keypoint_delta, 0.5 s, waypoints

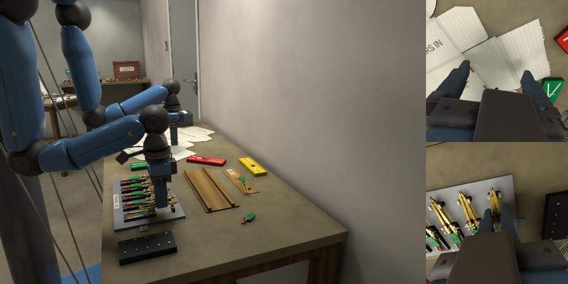R -146 395 700, 0 100 0, 32 0 -95, 17. L -174 383 1216, 0 100 0, 13 0 -99, 94. Base. Camera 441, 0 31 95, 100 2 0

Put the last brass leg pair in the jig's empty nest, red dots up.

R501509500502501494497501507 L500500500 B500500500
